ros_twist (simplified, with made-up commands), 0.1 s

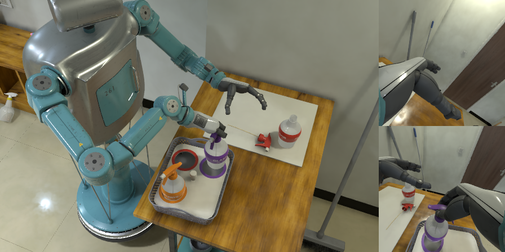R 511 43 1072, 6 51 -86, 100 0 7, 11, tips 15 43 124, 21 67 125, 4 70 124. L 577 139 1121, 68 -68 -26, -71 -71 0, 96, tips 16 18 120, 21 -112 121, 4 -112 122. Base. Camera 895 -760 2151, -33 55 -77, 85 52 0

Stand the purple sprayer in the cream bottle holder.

right_twist: {linear: {x: -0.015, y: 0.002, z: -0.025}, angular: {x: -0.12, y: 0.03, z: 0.00}}
right_gripper: {position: 0.000}
right_thumb: {thumb_x: 0.000, thumb_y: 0.000, thumb_z: 0.000}
right_index: {index_x: 0.000, index_y: 0.000, index_z: 0.000}
right_middle: {middle_x: 0.000, middle_y: 0.000, middle_z: 0.000}
left_twist: {linear: {x: 0.000, y: 0.000, z: 0.000}, angular: {x: 0.00, y: 0.00, z: 0.00}}
left_gripper: {position: 0.096}
left_thumb: {thumb_x: 0.000, thumb_y: 0.000, thumb_z: 0.000}
left_index: {index_x: 0.000, index_y: 0.000, index_z: 0.000}
left_middle: {middle_x: 0.000, middle_y: 0.000, middle_z: 0.000}
cmd_vel: {linear: {x: 0.000, y: 0.000}, angular: {z: 0.00}}
